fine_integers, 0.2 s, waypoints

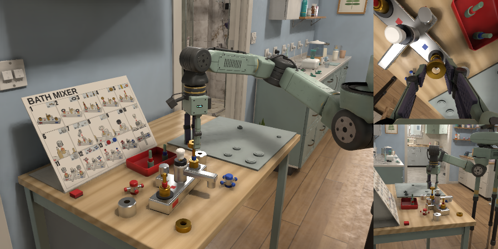R 674 43 127, 0 0 -100, 65 -76 0, 37. Base. Camera 366 866 495, 35 -87 -34, -93 -38 0
67431,4316,12750,29500,10801,7,3694,0,0,0

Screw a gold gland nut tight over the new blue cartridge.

67469,4223,11750,29499,10801,2,10,-1,3,-1
